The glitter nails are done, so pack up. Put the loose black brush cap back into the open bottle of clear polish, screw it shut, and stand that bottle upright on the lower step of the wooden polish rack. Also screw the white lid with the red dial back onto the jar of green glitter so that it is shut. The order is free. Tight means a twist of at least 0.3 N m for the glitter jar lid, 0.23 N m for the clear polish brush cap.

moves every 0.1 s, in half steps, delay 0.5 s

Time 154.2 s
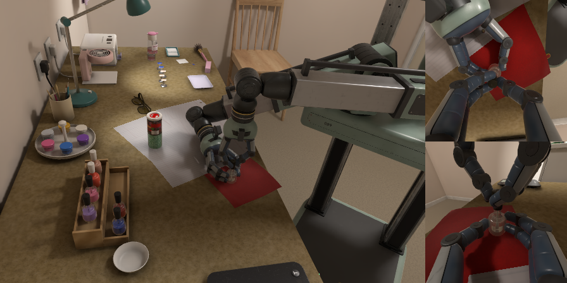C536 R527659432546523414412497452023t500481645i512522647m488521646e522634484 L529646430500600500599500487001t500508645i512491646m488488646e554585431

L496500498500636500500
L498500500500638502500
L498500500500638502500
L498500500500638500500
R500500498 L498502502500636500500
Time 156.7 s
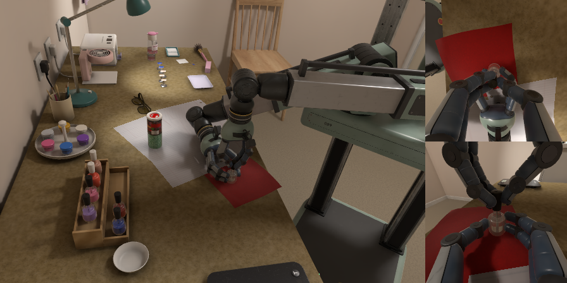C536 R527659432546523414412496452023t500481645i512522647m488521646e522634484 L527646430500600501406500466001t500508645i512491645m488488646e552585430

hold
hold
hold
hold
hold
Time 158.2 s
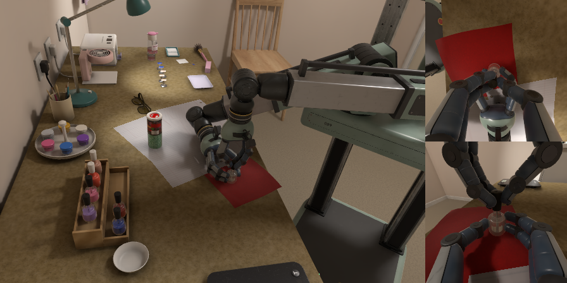C536 R527659432546523414412496452023t500481645i512522647m488521646e522634484 L527646430500600501406500466001t500508645i512491645m488488646e552585430

Lt500511501i500489502m500492501
Lt500510501i500489502m500492501
Lt500504501i500496501m500497501
Lt500500501i500500499
L500496498500480500500t500499500i500502500m500501500
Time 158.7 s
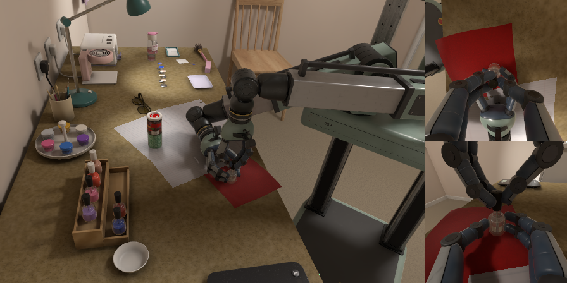C536 R527659432546523414412496452023t500481645i512522647m488521646e522634484 L527646430500600501406500466003t500510644i512491645m488488646e552585430

L500498498500438500500
L502498496500398500500
L504498496500372500500
L506498496500364500500
L506498496500360500500
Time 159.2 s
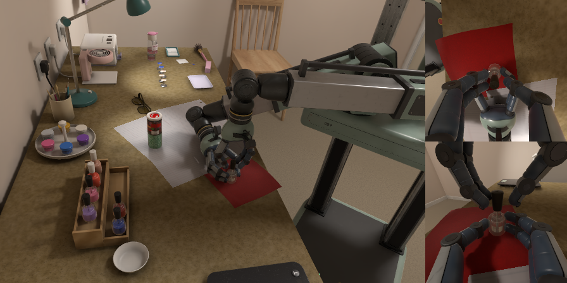C536 R527659432546523414412497452023t500481645i512522647m488521646e522634484 L527646430500600500406500466024t500521646i512480647m488480647e552586430

L504498498502360500500
L504498498502358500500
L504498500502358500500
L506498500500360498500
L504498502500360498500
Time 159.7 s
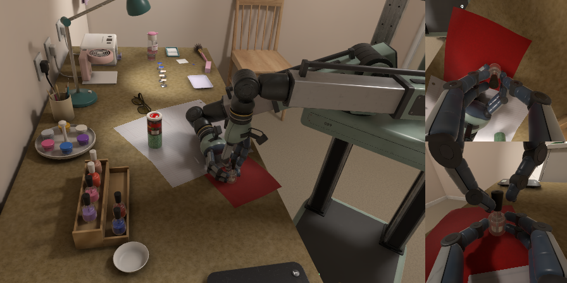C536 R527659432546523414412497452023t500481645i512522647m488521646e522634484 L527646429500600500446500416022t500520646i512482647m488481647e553585430

L504498502500360500500
L504498504500358500500
L502498504500360500500
L502498504502360500500
L500500502502360500500
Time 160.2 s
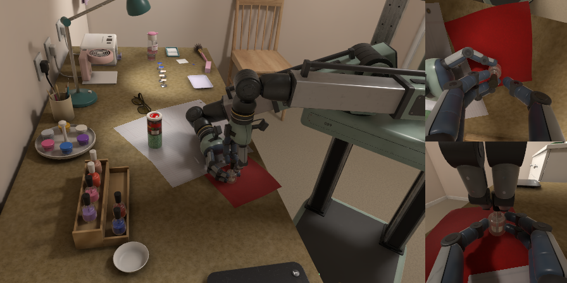C536 R527659432546523414412497452023t500481645i512522647m488521646e522634484 L528646429499600500533501406022t500520646i512482647m488481647e554585430

L500500502502358500500
L500500502500358500500
L498498502500378500500
L500494500500422500500
L500494500500462500500
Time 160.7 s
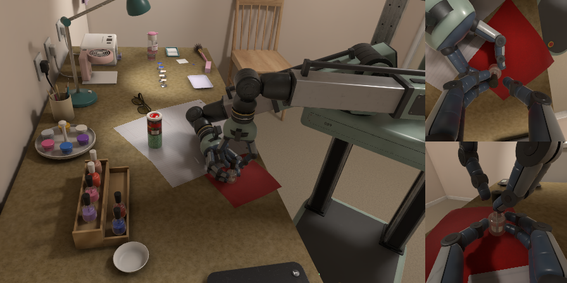C536 R527659432546523414412497452023t500481645i512522647m488521646e522634484 L529646430500600500597500476022t500520646i512482647m488481647e554585431

hold
hold
L500498498
hold
hold
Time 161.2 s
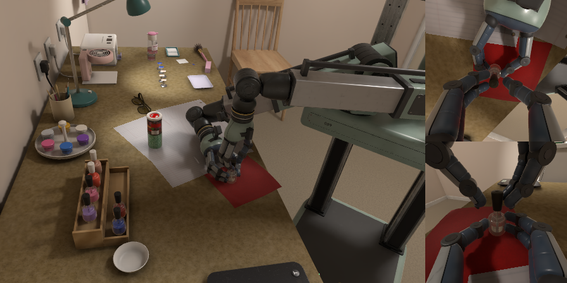C536 R527659432546523414412497452023t500481645i512522647m488521646e522634484 L528646431500600500573500569022t500520646i512482647m488481647e554585432

hold
Lt500495500i500505500m500505500
Li500506500
Lt500495500i500506500m500505500
Lt500495500i500506500m500506500
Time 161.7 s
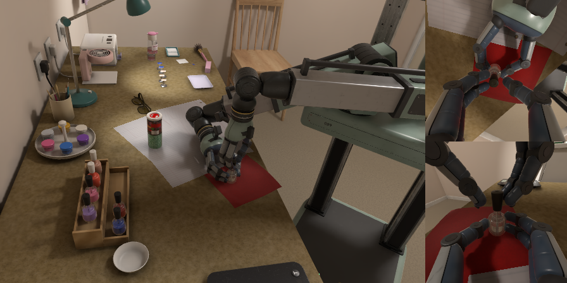C536 R527659432546523414412497452023t500481645i512522647m488521646e522634484 L528646431500600500569500572022t500520646i512482647m488481647e553585432

Lt500495500i500506500m500506500
Lt500495500i500501500m500506500
Lt500496498i500505498m500504498
Lt500484492i500514493m500512494
Lt500477487i500520490m500518491
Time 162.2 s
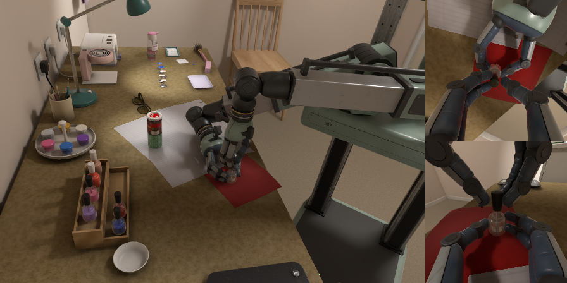C536 R527659432546523414412497452023t500481645i512522647m488521646e522634484 L528646431500600500569500572012t500516646i512486647m488485647e553585432

Lt500479488m500517492
Lt500479489
Lt500480489
hold
hold
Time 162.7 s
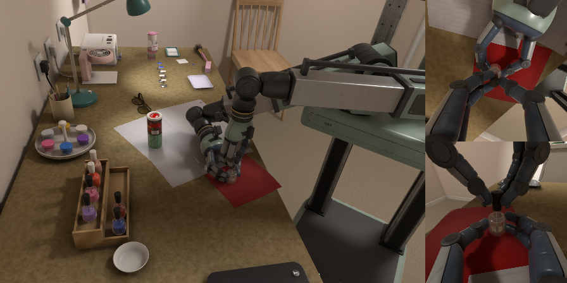C536 R527659432546523414412497452023t500481645i512522647m488521646e522634484 L528646431500600500569500572006t500512646i512489647m488489647e553585432

L502496498500520500500
L502498498500558500500
L504500496500598500500
L504500496500622500500
L504502494500630500500t500478487i500521490m500518491
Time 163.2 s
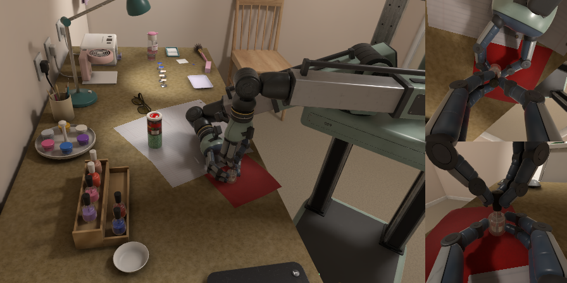C536 R527659432546523414412497452023t500481645i512522647m488521646e522634484 L528646431500600500569500572003t500510645i512490646m488491646e554585432

L502502494500634500500t500475485i500523489m500520490
L502504494500634500500t500472483i500525487m500523488
L500504494500634500500
L500504496500630500500t500472483
L498504496500610500500
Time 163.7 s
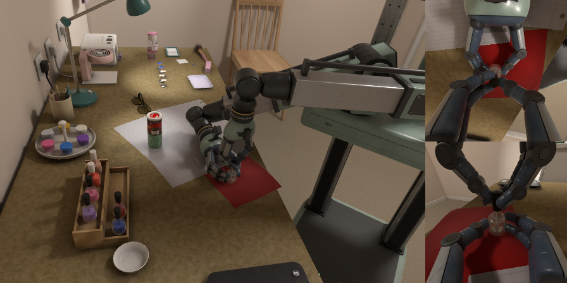C536 R527659432546523414412497452023t500481645i512522647m488521646e522634484 L528646431500600500589500545003t500510644i512490646m488491646e554585431

L500502496500588500500
L500502498500570500500
L500502498500564500500
L498502498498560500500
L498502498498560500500
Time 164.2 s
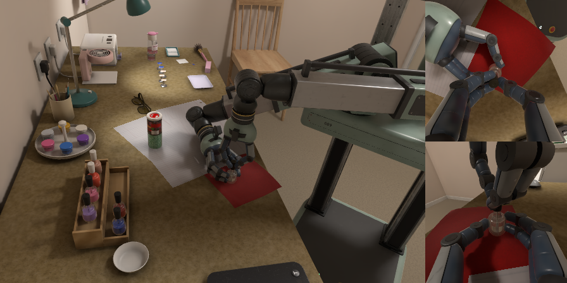C536 R527659432546523414412497452023t500481645i512522647m488521646e522634484 L529646430499600500584501446001t500509644i512491646m488491646e554586431

L500502498498560500500
L500502498500558500500
L500502498500548500500
R500498498 L500498498500484500500
hold
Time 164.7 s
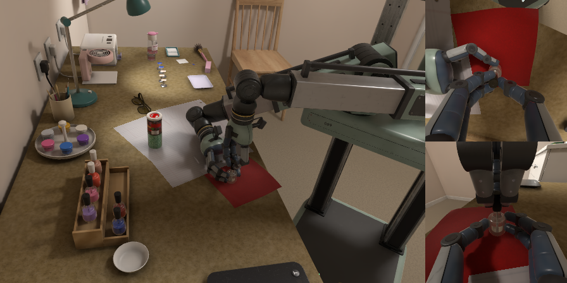C536 R527659432546523414412497452023t500481645i512522647m488521646e522634484 L528646430499600501547501412001t500509644i512491646m488491646e554586430

L502498500500468500500
hold
hold
hold
Lt500476485i500522489m500520490
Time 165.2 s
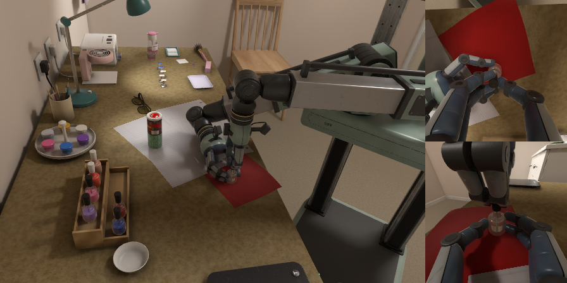C536 R527659432546523414412496452024t500480645i512521646m488521646e522634484 L528646429499600501511501401001t500509644i512491646m488492646e553586430

Lt500481490i500518492m500516493
Lt500480489i500519491m500517492
Lt500477486i500521489m500519490
Lt500474484i500523488m500521489
Lt500473483i500525487m500523488
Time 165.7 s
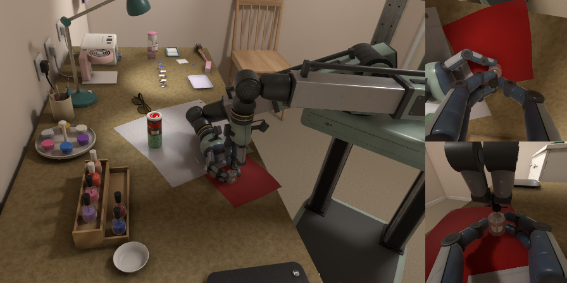C536 R527659432546523414412497452023t500480645i512521646m488521646e522634484 L528646429499600501527501404001t500509644i512491646m488492646e553586430

hold
Li500524487
hold
hold
hold
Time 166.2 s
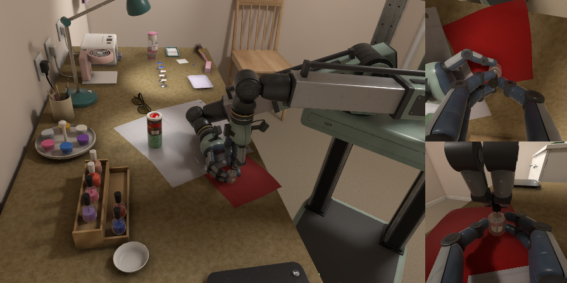C536 R527659432546523414412497452023t500480645i512521646m488521646e522634484 L528646429499600500527501404001t500509644i512491646m488491646e553586430

hold
hold
hold
hold
hold
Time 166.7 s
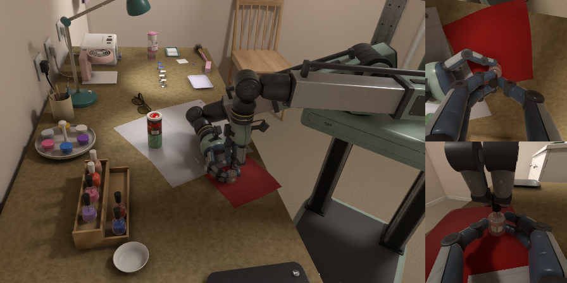C536 R527659432546523414412497452023t500480645i512521646m488521646e522634484 L528646429499600501527501404001t500509644i512491646m488491646e553586430

hold
hold
hold
hold
L500500498
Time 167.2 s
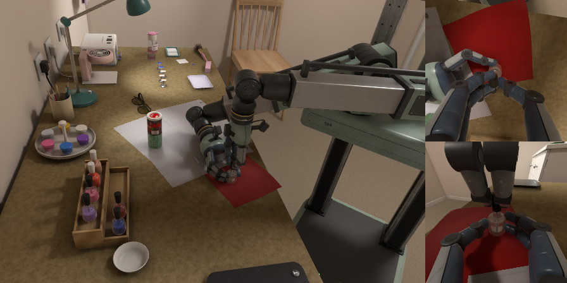C536 R527659432546523414412497452023t500480645i512521646m488521646e522634484 L528646429499600501527501404001t500509644i512491646m488491646e553586430

L500504498
L500508498
L502512498
L502512498500506500500
L500512498500522500500
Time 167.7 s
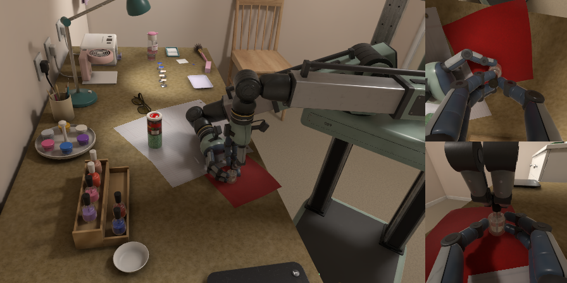C536 R527659432546523414412497452023t500480645i512521646m488521646e522634484 L528646429499600501527501404001t500509644i512491646m488491646e553586430

L500510498500538500500
L500510498500548500500
L500508500498552500500
L500510500498554500500
L498510500498550500500
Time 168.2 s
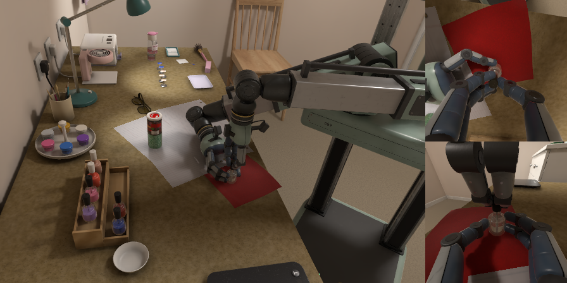C536 R527659432546523414412497452023t500480645i512521646m488521646e522634484 L528647429499600501527501404000t500509644i512491646m488492646e553586430

L500508500500540500500
L500508500500530500500
L500510500500524500500
L500510500500520500500
L500508500500520500500
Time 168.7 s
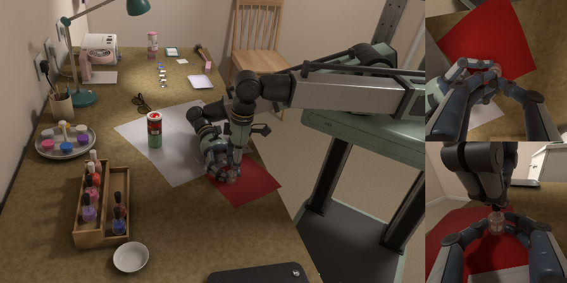C536 R527659432546523414412497453023t500480645i512521646m488520645e522634484 L528647429499600500497500400000t500509644i512491646m488492646e553586430

L500508500500520500500
L500510500500520500500
L500510500500520500500
L500510500500520500500
L500508500500520500500
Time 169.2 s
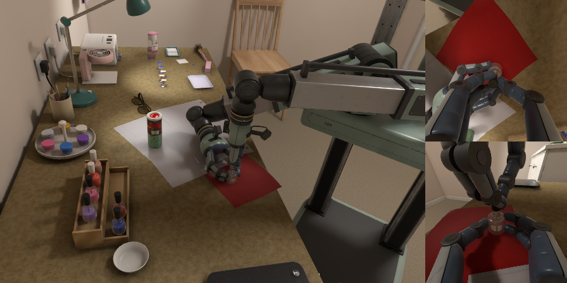C536 R527659432545523414412497453022t500480645i512520646m488520645e522634484 L528647429499600500476500403000t500509644i512490646m488493645e553586430

L500508500500520500500
L500508500498518500500
hold
hold
L500508500500504500500
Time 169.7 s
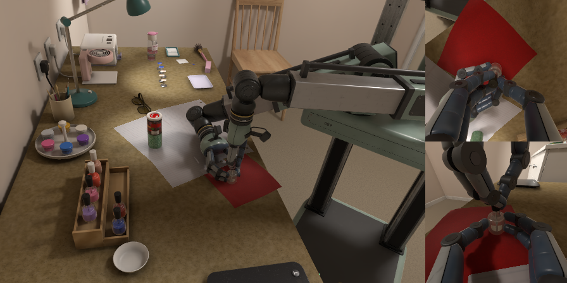C536 R527659432545523414412497453022t500480645i512520646m488520645e522634484 L527647429499600501464500407000t500509644i512490646m488494645e553586430

hold
hold
hold
hold
hold
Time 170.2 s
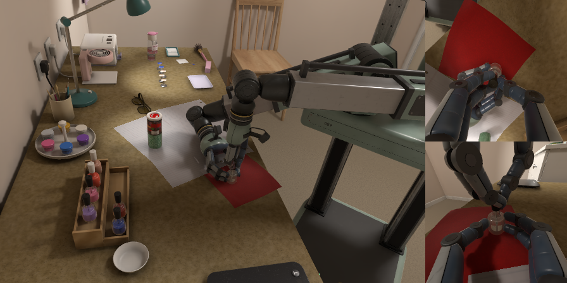C536 R527659432545523414412497453022t500480645i512520646m488520645e522634484 L527647429499600500455500411000t500508644i512490646m488495645e553586430

hold
hold
hold
hold
hold
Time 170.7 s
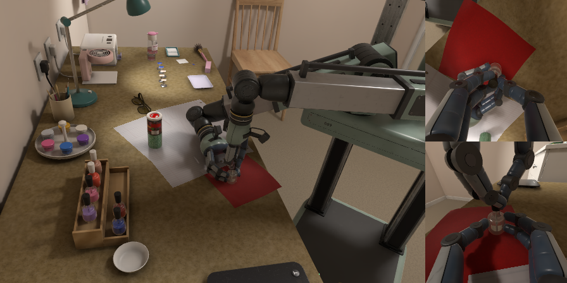C536 R527659432545523414412497453022t500480645i512520646m488520645e522634484 L527647429500600500455500411000t500508644i512490646m488495645e553586430

hold
hold
hold
hold
hold
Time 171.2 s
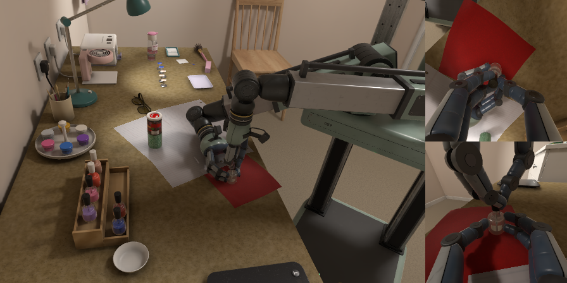C536 R527659432545523414412497453022t500480645i512520646m488520645e522634484 L527647429500600500455500411000t500508644i512490646m488495645e553586430

hold
hold
hold
hold
hold
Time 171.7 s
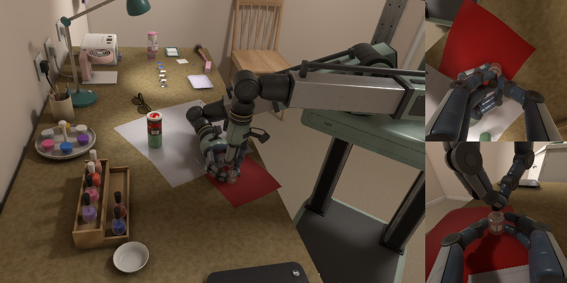C536 R527659432545523414412497453022t500480645i512520646m488520645e522634484 L527647429500600500455500411000t500508644i512490646m488495645e553586430

hold
hold
hold
hold
hold
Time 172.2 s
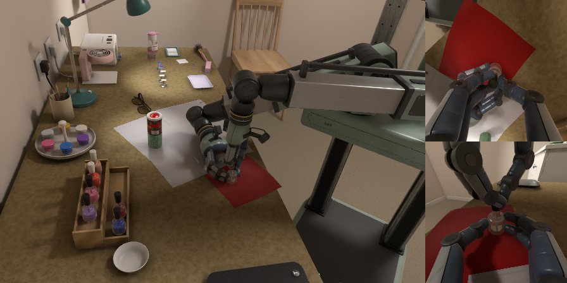C536 R527659432545523414412497453022t500480645i512520646m488520645e522634484 L527647429500600500455500411000t500508644i512490646m488495645e553586430

hold
hold
hold
hold
hold
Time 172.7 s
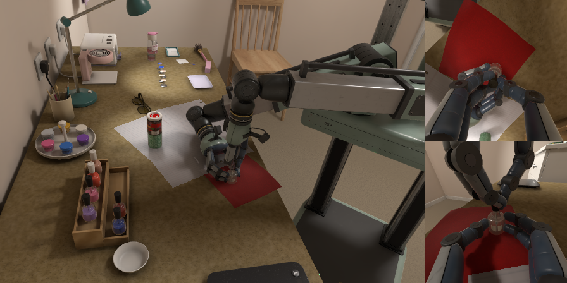C536 R527659432545523414412497453022t500480645i512520646m488520645e522634484 L527647429500600500455500411000t500508644i512490646m488495645e553586430

hold
hold
hold
hold
hold
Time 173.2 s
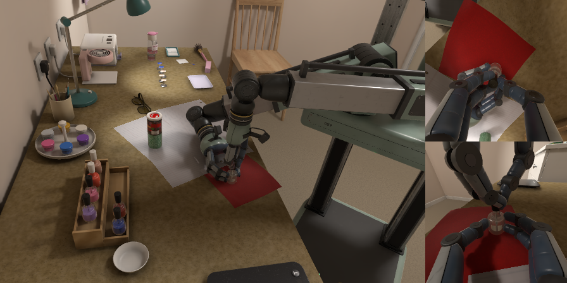C536 R527659432545523414412497453022t500480645i512520646m488520645e522634484 L527647429500600500455500411000t500508644i512490646m488495645e553586430

hold
hold
hold
hold
hold
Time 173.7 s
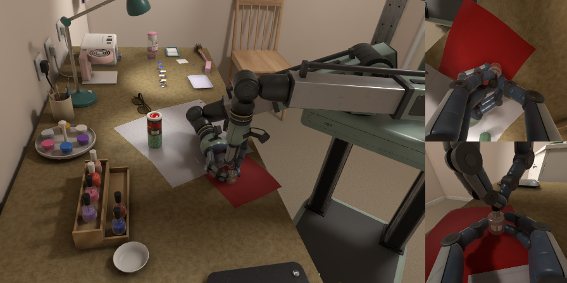C536 R527659432545523414412497453022t500480645i512520646m488520645e522634484 L527647429500600500455500411000t500508644i512490646m488495645e553586430

hold
hold
hold
hold
hold
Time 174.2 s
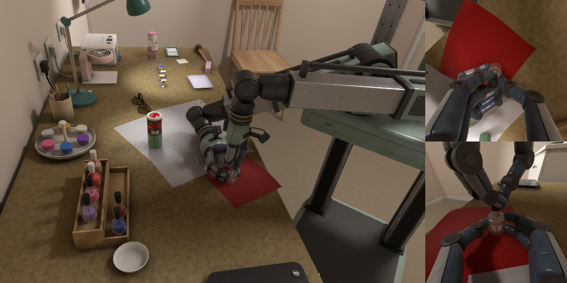C536 R527659432545523414412497453022t500480645i512520646m488520645e522634484 L527647429500600500455500411000t500508644i512490646m488495645e553586430

hold
hold
L500510500500516500500
L500512500500534500500
L500512500500548500500
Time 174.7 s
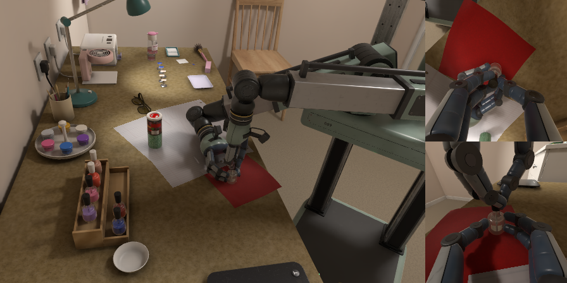C536 R527659432545523414412497453022t500480645i512520646m488520645e522634484 L527647429500600500455500411000t500508644i512490646m488495645e553586430

L500514500500556500500
L500514500500558502500
L500512500500558502500
L500512502500544500500m500516491
L500512502500528500500
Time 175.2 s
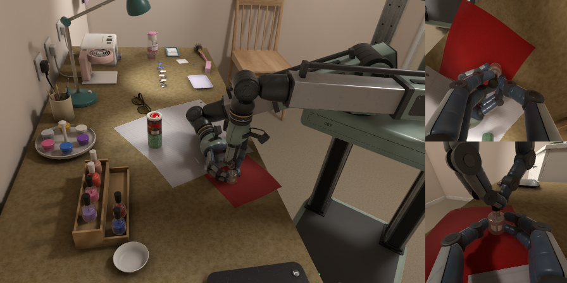C536 R527659432545523414412497453022t500480645i512520646m488520645e522634484 L527647429500600500449500414000t500508643i512490646m488495645e552586430

hold
hold
hold
hold
hold
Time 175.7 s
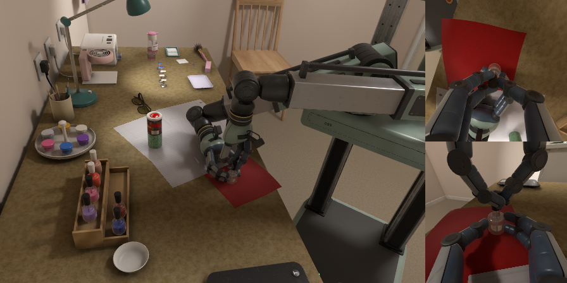C536 R527659432545523414412497453022t500480645i512520646m488519645e522634484 L527647429499600500423500436000t500508643i512489646m488497644e552586430

hold
hold
hold
hold
hold
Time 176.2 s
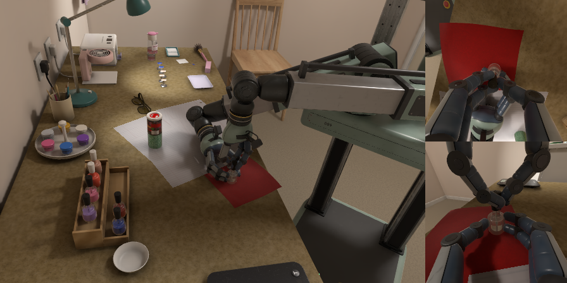C536 R527659432545523414412497453022t500480645i512520646m488519645e522634484 L527647429500600500419500442000t500508643i512489646m488498643e552586430

hold
hold
hold
hold
hold
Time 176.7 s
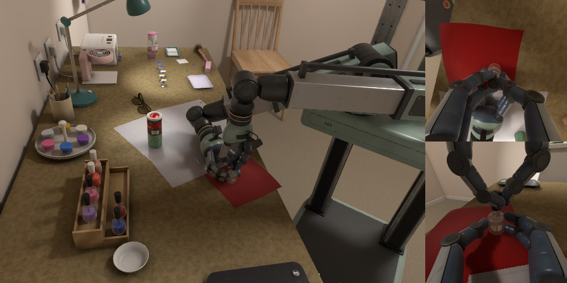C536 R527659432545523414412497453022t500480645i512520646m488519645e522634484 L527647429500600500419500442000t500508643i512489646m488498643e552586430

hold
L500496500500496500500t500477486i500524488m500513493
L500494500500494500500t500491494i500510494m500500498
L500494500500494500500t500510501i500493499m500484502
Lt500518502i500487500m500479503
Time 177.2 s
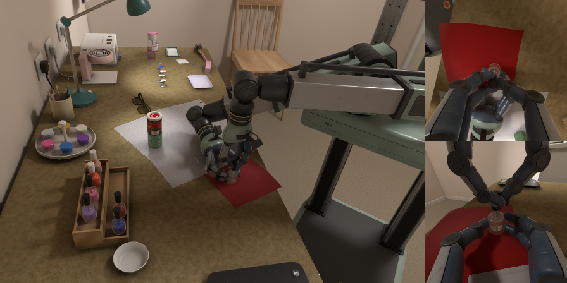C536 R527659432545523414412497453022t500480645i512520646m488519645e522634484 L527647429500600500419500442000t500508643i512489646m488498643e552586430

L502496500t500520503i500487501m500476504
Lt500512502i500489501m500476504
L502498498500500502500i500496500m500490501
L502496498m500499500
L502478498t500499500i500502500m500504500
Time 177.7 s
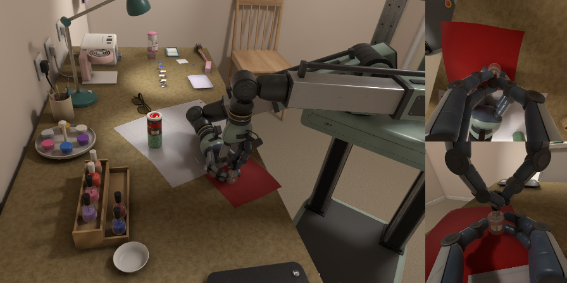C536 R527659432546523414412497452022t500480645i512520646m488519645e522634484 L527647429500600500420500439001t500509643i512486646m488496643e552586430

L502456496
L509432482500496500500m500502500
L518420463500490500500
L533416429500480500500
L544422402500472500500
